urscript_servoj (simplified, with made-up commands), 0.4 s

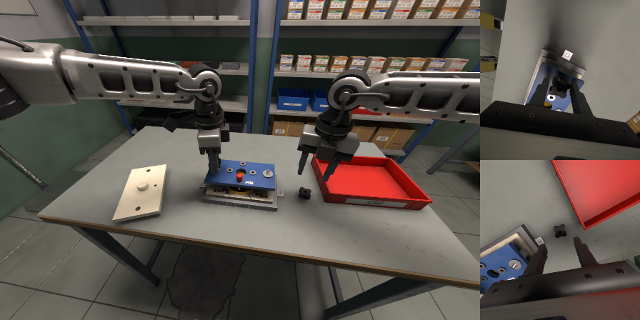R joints 108 45 -105 106 -78 84 -100, 431 -185 102, 0 0 -100, -37 -93 0, 52. L joints 109 24 -108 91 -73 80 -21, 463 80 103, 0 0 -100, 99 10 0, 41. Torso joints 367. Base. Head 1 40. Camera 125 2 400, 76 2 -64, 2 -100 0
right: servoj([1.8858, 0.7875, -1.8406, 1.8481, -1.3673, 1.4685, -1.7436])
right: rq_move(133)
left: servoj([1.8990, 0.4189, -1.8809, 1.5927, -1.2699, 1.3988, -0.3648])
left: rq_move(160)
set_torso([0.367])
set_base([0.000, 0.000, 0.0000])
set_head([0.0232, 0.7004])

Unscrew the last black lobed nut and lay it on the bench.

right: servoj([1.8855, 0.7867, -1.8409, 1.8469, -1.3673, 1.4684, -1.7441])
left: servoj([1.8917, 0.4189, -1.8720, 1.5885, -1.2751, 1.4052, -0.4394])
left: rq_move(253)
